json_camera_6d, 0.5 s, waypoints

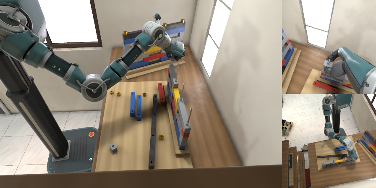R 160 -188 893, 3 36 93, 100 -1 -3, 17, tips 15 30 124, 24 62 126, 6 62 125, -10 43 56, -22 42 51. Base. Camera 743, -2 -72 -70
{"arm": {"position": [0.160, -0.188, 0.893], "rotation": [0.004, -0.932, 0.362, 1.000, -0.006, -0.028], "gripper": 0.017, "thumb": [0.015, 0.030, 0.124], "index": [0.024, 0.062, 0.126], "middle": [0.006, 0.062, 0.125], "ring": [-0.010, 0.043, 0.056], "little": [-0.022, 0.042, 0.051]}, "base": [0.000, 0.000, 0.000]}

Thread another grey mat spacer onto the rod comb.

{"arm": {"position": [0.161, -0.159, 0.922], "rotation": [0.004, -0.933, 0.360, 1.000, -0.007, -0.030], "gripper": 0.002, "thumb": [0.016, 0.034, 0.123], "index": [0.023, 0.059, 0.125], "middle": [0.006, 0.060, 0.124], "ring": [-0.010, 0.043, 0.056], "little": [-0.021, 0.041, 0.052]}, "base": [0.000, 0.000, 0.000]}
